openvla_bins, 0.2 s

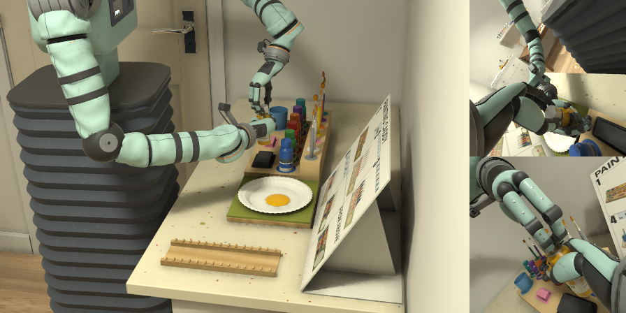R 70 -98 1618, -4 -29 96, 100 -6 2, 0, tips 11 44 99, 18 40 102, 4 30 99. L 70 -122 1558, 8 91 40, 61 -36 70, 19, tips 15 -22 104, 20 -54 105, 4 -53 105. Base. Camera 780, -3 -90 -44

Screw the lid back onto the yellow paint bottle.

128 128 128 128 128 128 0 128 128 128 128 128 128 128 128 128 128 128 128 131 190 158 12 128 128 128 128 128 128 128 128 128 128 128 128
